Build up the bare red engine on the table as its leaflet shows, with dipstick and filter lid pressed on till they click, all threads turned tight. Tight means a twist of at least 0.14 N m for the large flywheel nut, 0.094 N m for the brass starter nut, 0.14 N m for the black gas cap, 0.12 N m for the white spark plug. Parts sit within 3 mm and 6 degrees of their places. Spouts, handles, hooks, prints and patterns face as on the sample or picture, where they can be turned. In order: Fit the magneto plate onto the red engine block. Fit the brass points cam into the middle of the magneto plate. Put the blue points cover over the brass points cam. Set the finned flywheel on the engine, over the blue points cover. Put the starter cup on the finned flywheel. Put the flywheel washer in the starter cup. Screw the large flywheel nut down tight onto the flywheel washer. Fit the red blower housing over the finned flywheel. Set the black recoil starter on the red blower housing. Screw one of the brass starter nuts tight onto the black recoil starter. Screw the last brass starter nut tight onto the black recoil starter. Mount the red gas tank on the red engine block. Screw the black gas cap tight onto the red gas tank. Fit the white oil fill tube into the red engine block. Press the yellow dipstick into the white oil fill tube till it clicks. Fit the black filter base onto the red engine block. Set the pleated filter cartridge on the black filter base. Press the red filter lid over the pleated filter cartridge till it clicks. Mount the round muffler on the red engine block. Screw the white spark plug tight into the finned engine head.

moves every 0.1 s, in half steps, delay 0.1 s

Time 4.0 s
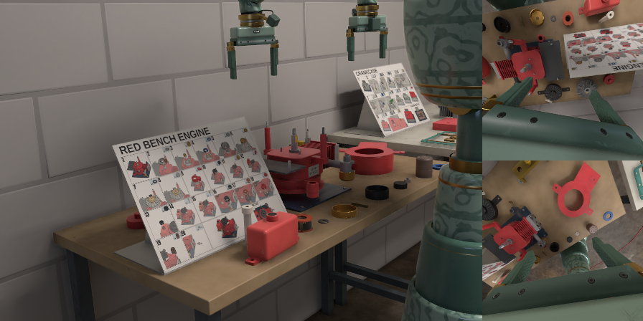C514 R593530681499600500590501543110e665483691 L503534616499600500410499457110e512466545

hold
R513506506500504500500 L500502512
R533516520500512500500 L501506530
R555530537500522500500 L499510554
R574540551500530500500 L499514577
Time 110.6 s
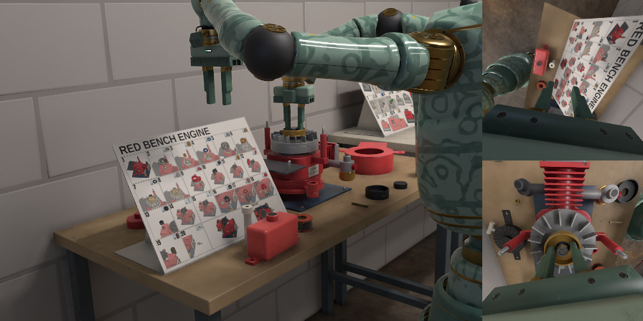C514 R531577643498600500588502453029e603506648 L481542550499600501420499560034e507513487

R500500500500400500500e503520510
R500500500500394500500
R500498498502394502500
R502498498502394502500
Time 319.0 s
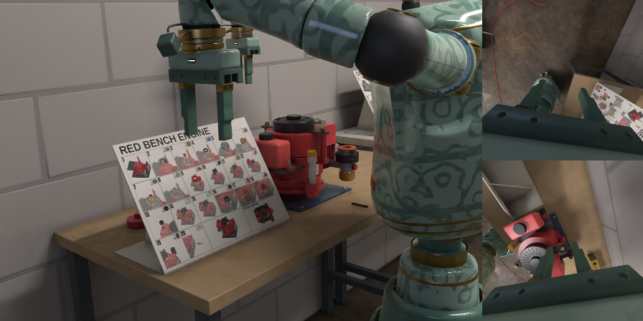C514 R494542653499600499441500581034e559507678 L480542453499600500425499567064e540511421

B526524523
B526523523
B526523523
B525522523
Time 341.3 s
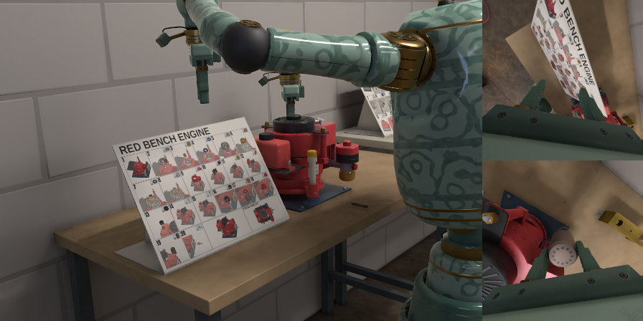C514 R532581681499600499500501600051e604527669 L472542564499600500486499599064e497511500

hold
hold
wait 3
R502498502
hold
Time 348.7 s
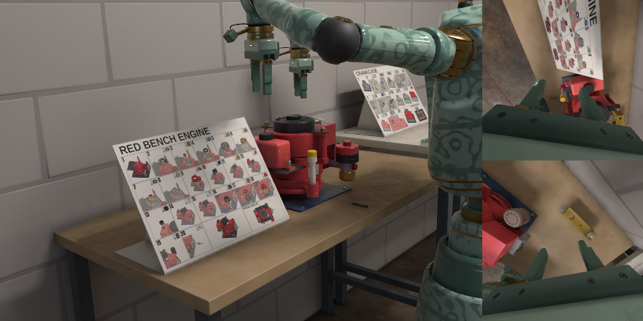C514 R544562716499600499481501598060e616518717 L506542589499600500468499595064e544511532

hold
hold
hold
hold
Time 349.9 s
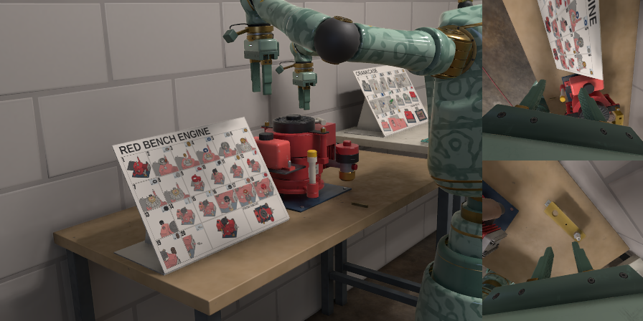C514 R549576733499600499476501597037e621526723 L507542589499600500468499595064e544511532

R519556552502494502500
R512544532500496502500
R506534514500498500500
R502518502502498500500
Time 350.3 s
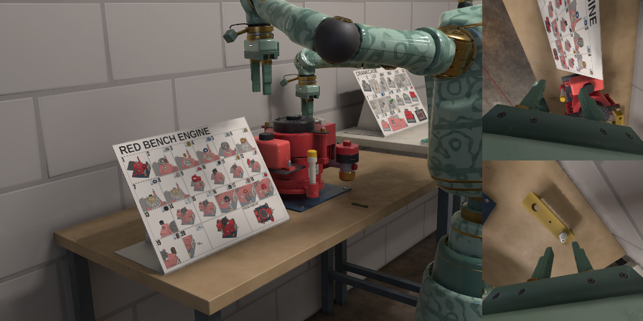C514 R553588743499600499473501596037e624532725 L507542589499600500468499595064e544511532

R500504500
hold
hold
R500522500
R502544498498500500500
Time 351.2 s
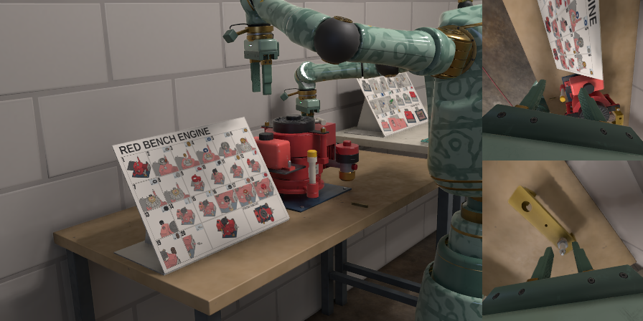C514 R553601743499600499472501596037e622539722 L506542589499600500468499595064e544511532

R500512500
R502502500502498500463
hold
R502498500500500500500
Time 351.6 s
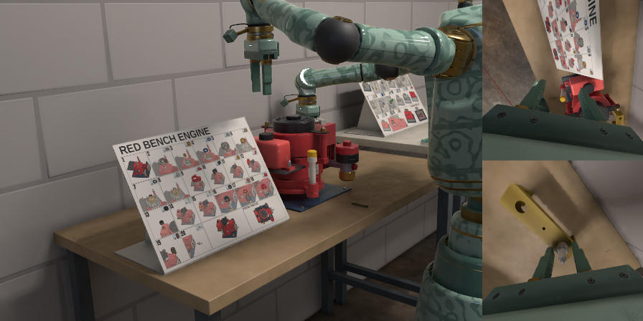C514 R553605743499600499471500596020e622541720 L506542589499600500468499595064e544511532

hold
R500496500
R500484500
R502468496498500502500
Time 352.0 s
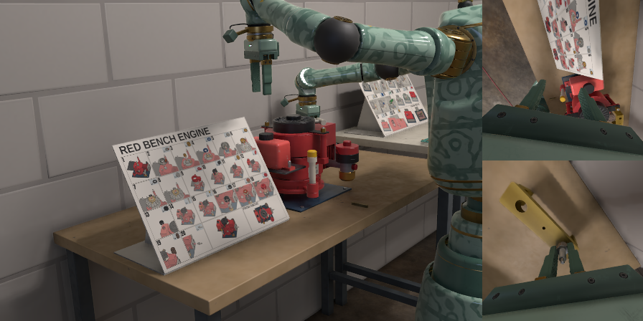C514 R553605743499600499471500596020e622541720 L506542589499600500468499595064e544511532

R504456484490502510500
R508450468482506518500e557490557
R517462450472508524500
R521480436466508528500
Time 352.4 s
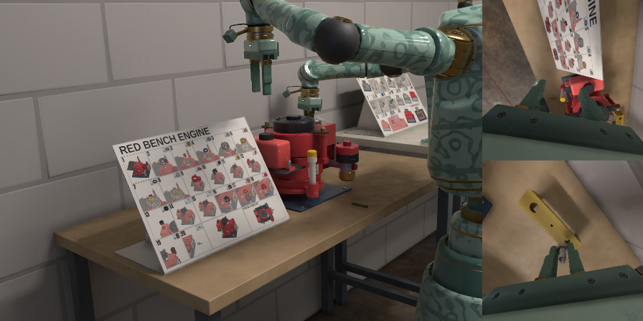C514 R553597740492599493473504596020e629539728 L506542589499600500468499595064e544511532

R523492430462508530500
R523498428462508530500
R523500428462508530500
R523500430462506530500
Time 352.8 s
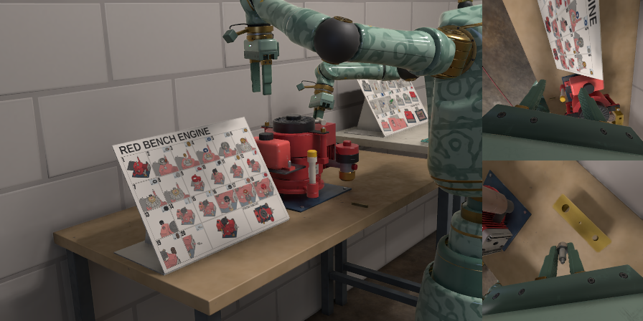C514 R558594726470591470476524594020e647545738 L506542589499600500468499595064e544511532

R523498430460506530500
R523498430460506530500
R525498432460506530500
R525496432460506528500
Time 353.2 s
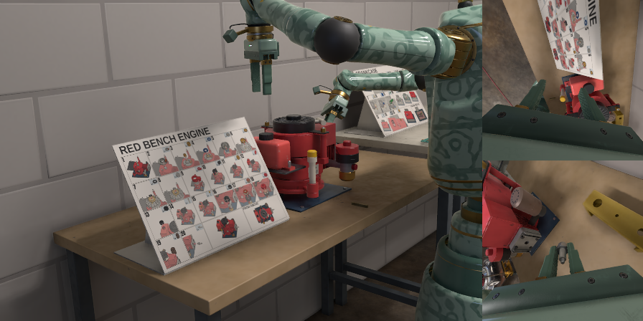C514 R563594711451570449473544586020e662556739 L506542589499600500468499595064e544511532

R525496434460504528500
R525496434462504528500
R525500436462504526500
R525508442460502526500
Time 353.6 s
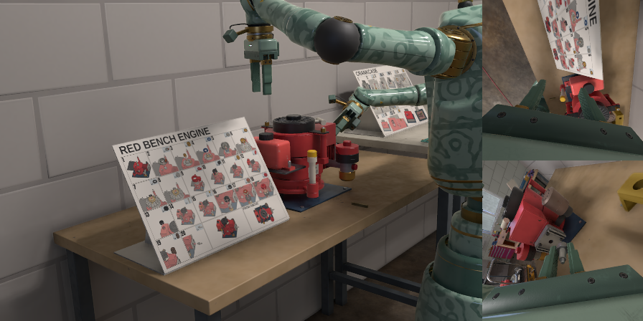C514 R568593697437541434465561571020e675567734 L506542589499600500468499595064e544511532

R515524456460502526500
R504538470464502524500
R488534472474502518500
R476522470482500512500
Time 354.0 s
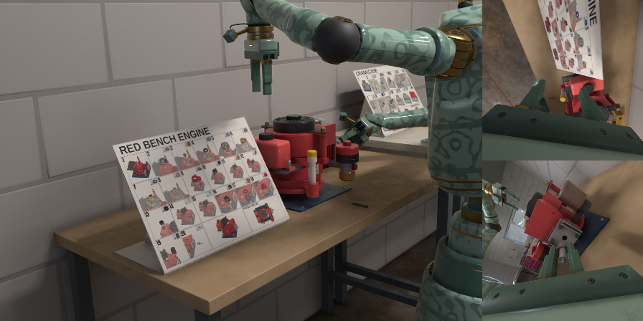C514 R571598688431509428454571553020e680582720 L507542589499600500468499595064e544511532

R474510472492500506500
R480504478
R490500488
hold
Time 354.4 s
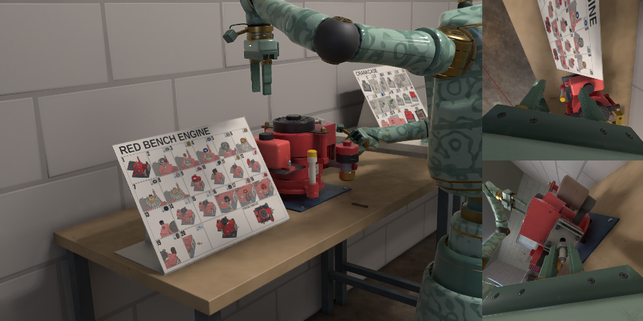C514 R566601682431499428450572547020e675588712 L506542589499600500468499595064e544511532

hold
hold
R500498498
R498498498
R496498496500498500500
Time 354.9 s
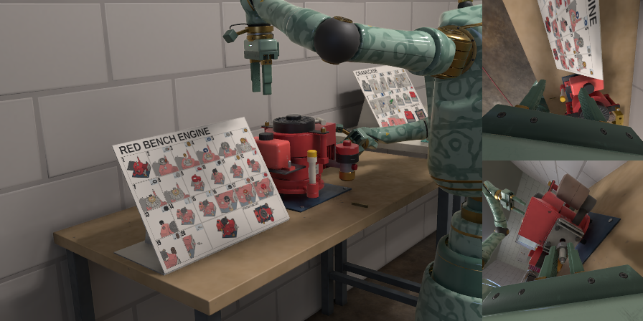C514 R566601681431499428450572547020e675588712 L506542589499600500468499595064e544511532

R494500494
R492498492
R492498492
R494498492
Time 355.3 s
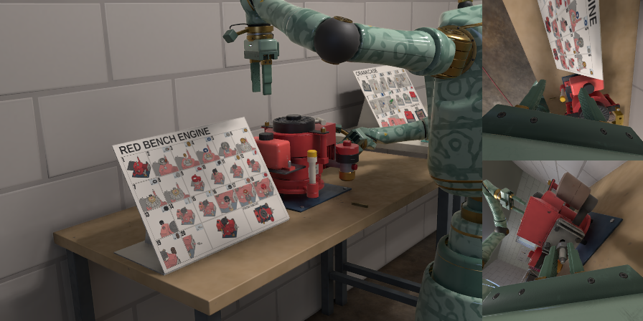C514 R564601680431499427449572547020e673588712 L506542589499600500468499595064e544511532

R494500492
R492500492
R492498492
R494498492
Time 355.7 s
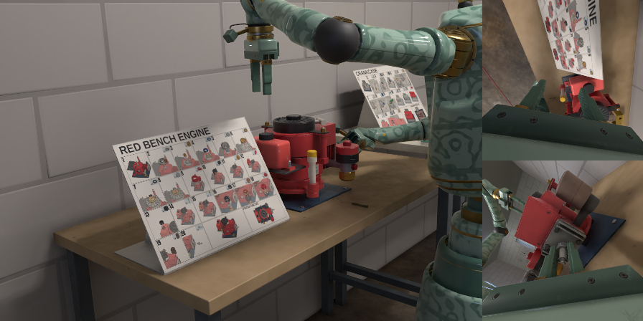C514 R563601678431499427449572547020e672588711 L506542589499600500468499595064e544511532

R500498500
hold
hold
hold
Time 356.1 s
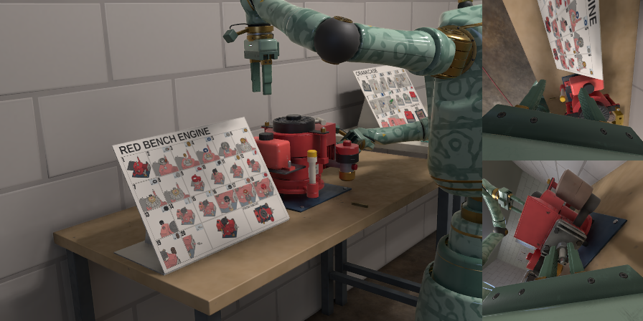C514 R562601678431499427449573547020e671589711 L506542589499600500468499595064e544511532

hold
hold
R500498500468502466500
R500498500437502433500e500492514
R500498500427500421500e500496506
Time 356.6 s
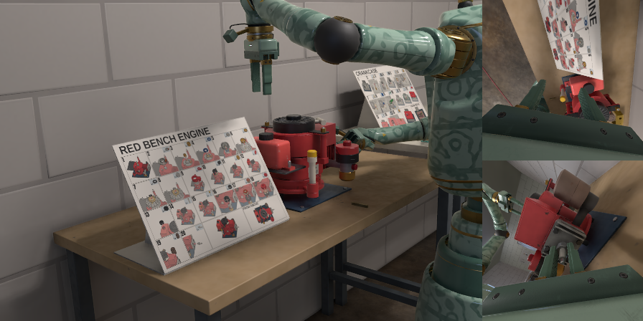C514 R562601678431499428457581540020e671588712 L506542589499600500468499595064e544511532

R500498500425500421500e500500500
R500498500425500419500e500502498
R500498500425500419500e500500500
R500498500425502419500e500500500
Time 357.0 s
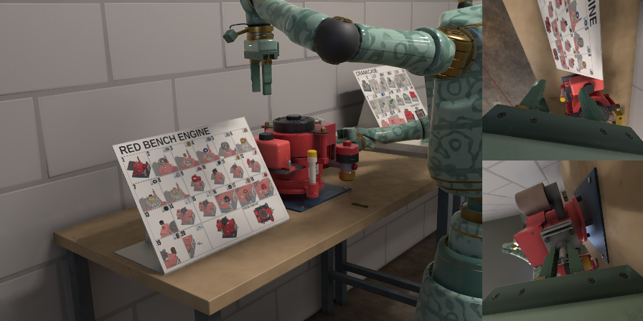C514 R562601678431500427514598486020e671588713 L506542589499600500468499595064e544511532

R500498500425500419500e500496504
R500498500425500419500e500498502
R500498500425500419500e500500498
R500498500425500419500e500500500
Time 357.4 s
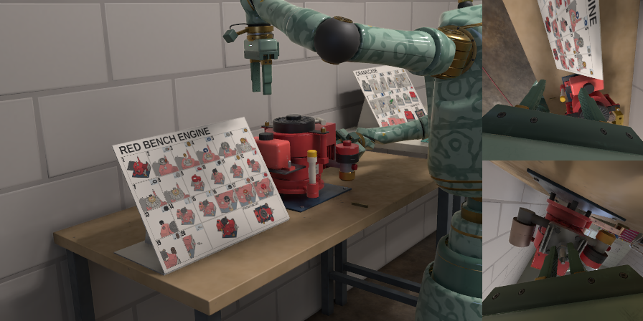C514 R562601678432499427562552441020e671587713 L506542589499600500468499595064e544511532

R500498500425500419500e500498502
R500498500425500419500e500500500
R500498500425500419500e500500498
R500498500425500419500
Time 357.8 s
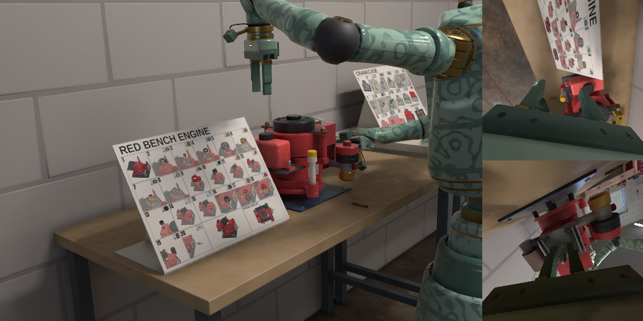C514 R562601678432499427570472435020e671587713 L506542589499600500468499595064e544511532

R500498500425500419500
R500498500425500419500
R500498500431500425500
R500498500457500451500
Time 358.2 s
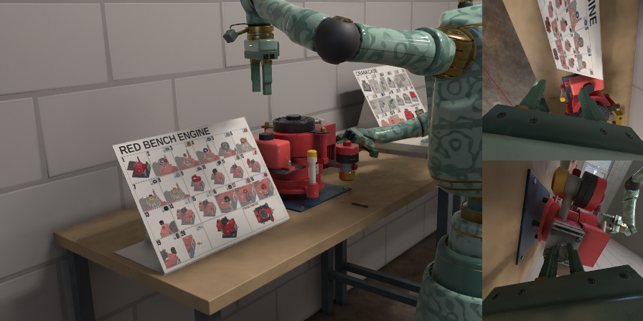C514 R562601678432498427533410471020e670584717 L507542589499600500468499595064e544511532

hold
hold
hold
R500498500502500502512
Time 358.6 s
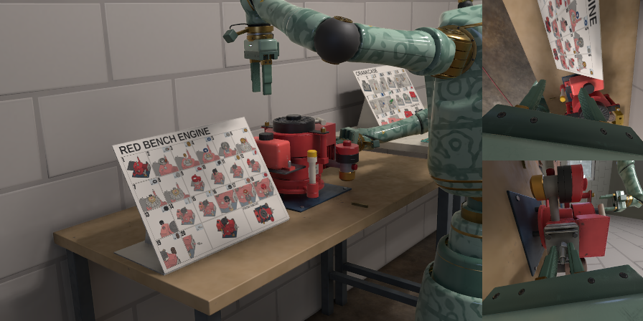C514 R562601678432499427513401490020e670582719 L506542589499600500468499595064e544511532

R500498500508500508500
R502500498532500534500
R502500498557500561500
R502500500571500575500
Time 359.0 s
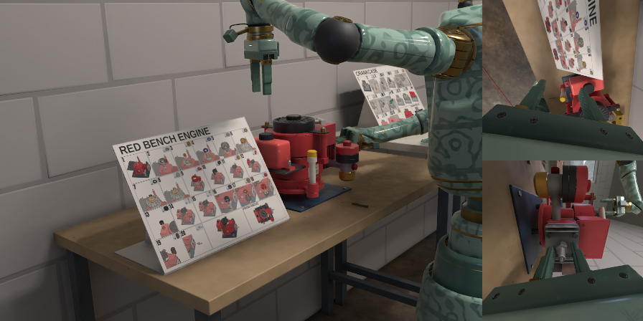C514 R562601678432499427524405480032e670583718 L506542589499600500468499595064e544511532

R502500500573500579500
R500500500573500579500
R500500498575500579500
R500500498573500579500
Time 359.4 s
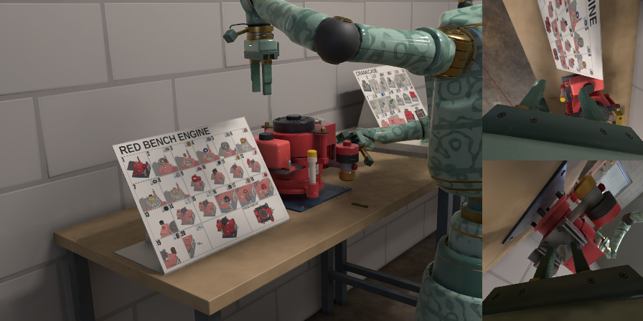C514 R562601678432499427566456439032e671588711 L506542589499600500468499595064e544511532

R502500500573500581500
R500498500573500581500
R500498500575500579500
R500500500575500579500
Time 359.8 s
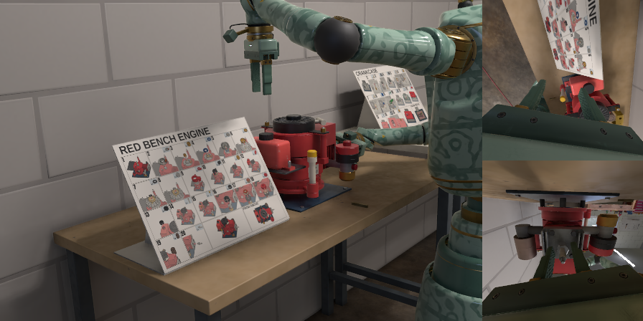C514 R562601678432499427568536436032e671592704 L506542589499600500468499595064e544511532

R500498500573500579500
R500500498573500579500
R500498500573500579500
R500498500573500579500e488512460
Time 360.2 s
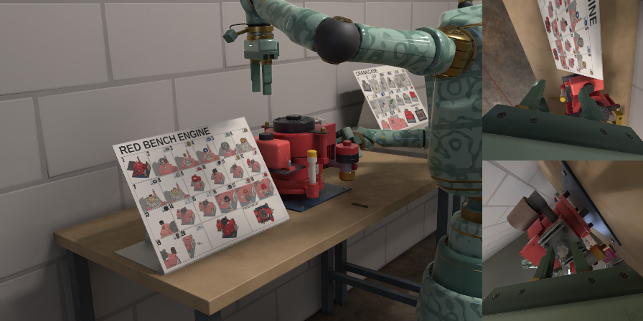C514 R562601678431500427527593474032e669595696 L506542589499600500468499595064e544511532

R502500500575500579500
R500500498575500581500
R500498500575500581500
R500498500575500579500
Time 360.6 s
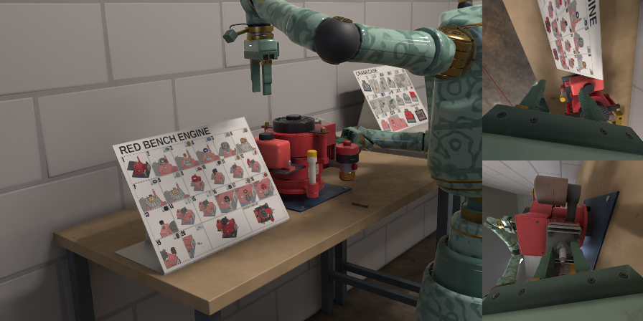C514 R562601678431499427469591528032e667597688 L506542589499600500468499595064e544511532

R500498498569500573500
R500500498541500547500e488502478
R502500500516500516500
hold
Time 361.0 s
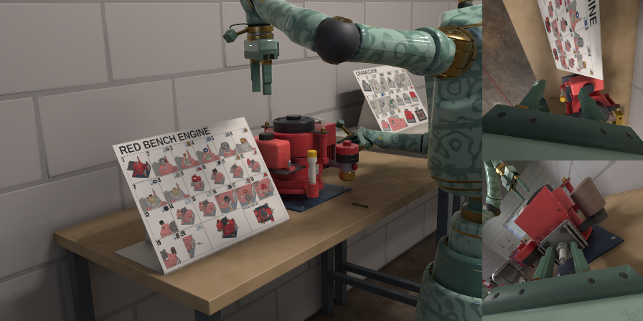C514 R562601678431499427435544561032e664598683 L506542589499600500468499595064e544511532

hold
R500498500498500498468
R500498500492500492500
R500498500468500466500
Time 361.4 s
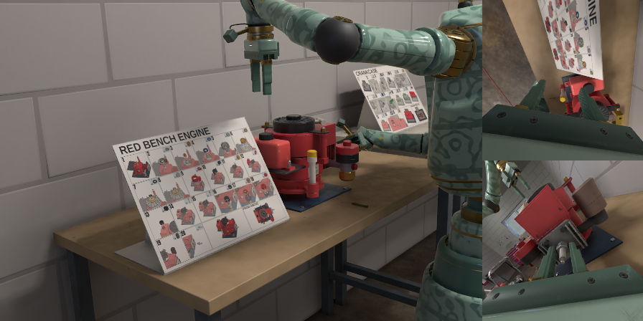C514 R562601678431499427434543562020e665598683 L506542589499600500468499595064e544511532

R500498500443500439500
R500498500429500425500
R500498500425500421500
R500498500425500421500e510494526
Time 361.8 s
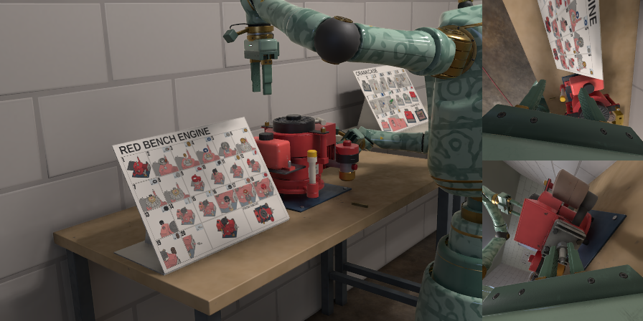C514 R562601678431499427459583538020e667598688 L507542589499600500468499595064e544511532

R500498500427500421500
R500498500427500421500
R500498500427500421500
R500498500427500421500
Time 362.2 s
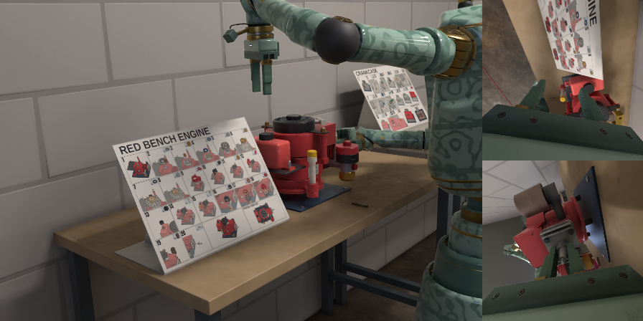C514 R562601678431499427516597484020e669596694 L507542589499600500468499595064e544511532

R500498500425500421500
R500498500425500419500
R500498500427500419500
R500498498427500421500
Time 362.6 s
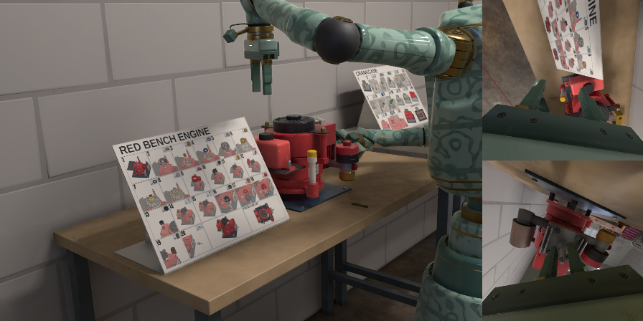C514 R562601678431499427563549440020e671593702 L507542589499600500468499595064e544511532

R500498500427500421500
R500498500427500421500
R500498500427500421500
R500498498427500421500
